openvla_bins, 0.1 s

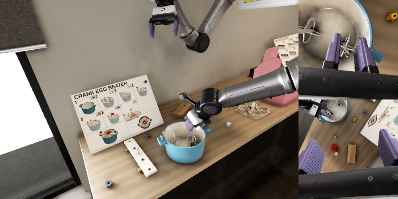R 60 -288 711, -7 100 -4, -94 -6 35, 94. L 184 108 713, -19 58 79, 85 -31 43, 26. Base. Camera 555, -11 -89 -44

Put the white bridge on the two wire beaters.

128 128 128 128 128 128 255 127 120 124 128 125 127 179 128 128 128
